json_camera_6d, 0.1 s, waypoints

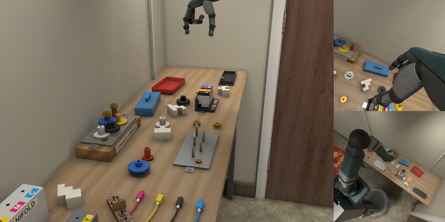R 103 -258 1053, -2 95 32, -85 -18 49, 47, tips 15 5 125, 15 89 125, 6 44 74. Base. Camera 499, -3 -92 -40
{"arm": {"position": [0.103, -0.258, 1.053], "rotation": [-0.524, 0.259, -0.812, -0.852, -0.182, 0.491], "gripper": 0.047, "thumb": [0.015, 0.005, 0.125], "index": [0.015, 0.089, 0.125], "middle": [0.006, 0.044, 0.074]}, "base": [0.000, 0.000, 0.000]}

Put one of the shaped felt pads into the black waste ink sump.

{"arm": {"position": [0.102, -0.257, 1.053], "rotation": [-0.521, 0.266, -0.811, -0.854, -0.180, 0.489], "gripper": 0.046, "thumb": [0.015, 0.005, 0.125], "index": [0.015, 0.090, 0.126], "middle": [0.006, 0.044, 0.074]}, "base": [0.051, 0.004, 0.159]}
